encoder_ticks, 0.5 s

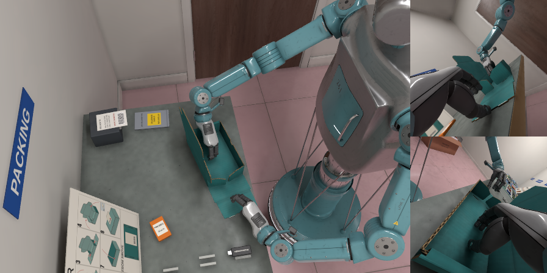R joints 55 6 -43 40 73 -72 -87, 539 -68 17, 7 2 -100, -13 99 1, 34, tips 15 24 123, 22 72 125, 4 74 125. L joints 20 37 -32 70 138 -49 -109, 477 182 34, 34 -62 -71, -34 63 -70, 41, tips 15 -18 125, 21 -75 125, 4 -75 125. Torso joints 370. Base. Camera 648 649 1211, -7 -55 -84, -99 16 -2
2678,2119,1562,2503,2880,1228,1060,34,15,24,123,22,72,125,4,74,125,2273,2466,1683,2847,3621,1491,803,41,15,-18,125,21,-75,125,4,-75,125,370,0,0,2048

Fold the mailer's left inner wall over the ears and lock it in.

2676,2114,1560,2478,2873,1242,1045,40,16,21,124,22,75,126,4,75,125,2277,2462,1678,2854,3615,1499,811,29,16,-20,124,21,-74,125,4,-74,125,369,0,0,2048
